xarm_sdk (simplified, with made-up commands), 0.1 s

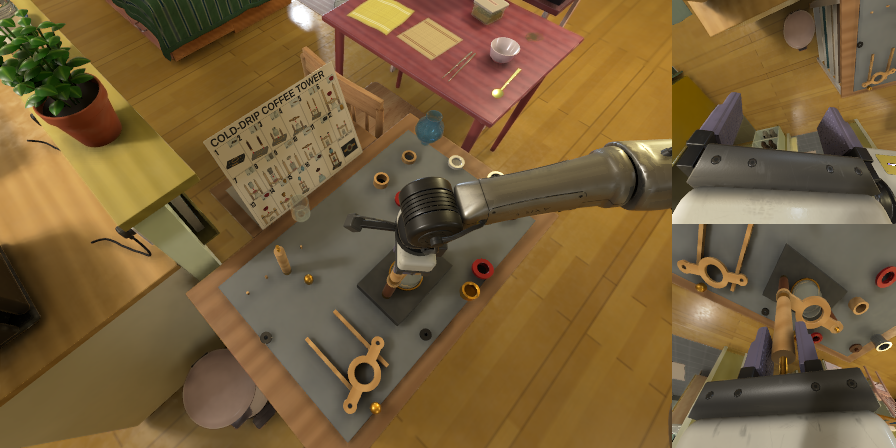R 393 -190 280, 0 0 -100, 95 -32 0, 29. L 331 498 570, 0 0 -100, 0 -100 0, 94. Base. Head -15 63. Camera 221 -16 839, 43 -11 -89, -25 -97 0
right.set_servo_cartesian([393.4, -189.5, 280.0, 179.9, 0.0, 71.1])
right.set_gripper_position(258)
left.set_servo_cartesian([331.4, 497.5, 569.8, -180.0, -0.1, 0.1])
left.set_gripper_position(850)
base.move(0.0, 0.0, 0.0)
head.move(-14.6, 63.3)

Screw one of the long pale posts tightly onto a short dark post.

right.set_servo_cartesian([393.3, -189.8, 279.9, 179.9, 0.0, 71.0])
right.set_gripper_position(154)
base.move(0.0, 0.1, 0.0)
head.move(-14.4, 63.3)
